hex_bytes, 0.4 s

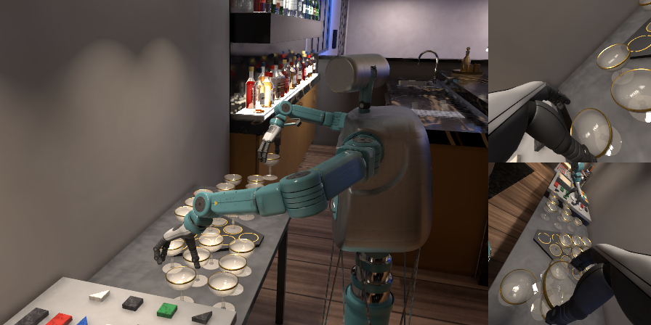R 121 536 1738, 0 100 1, -65 1 -76, 80, tips 15 0 125, 21 95 126, 4 94 125. L -181 638 1041, 0 100 -1, 96 -1 -29, 96, tips 15 9 124, 21 -102 125, 4 -102 125. Base. Camera 783, 0 31 95, 100 -1 0

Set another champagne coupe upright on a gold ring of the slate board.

904C9C7838027FE97E530800800800800800800800800800800800800800800800000800800800800800800800800800800800800
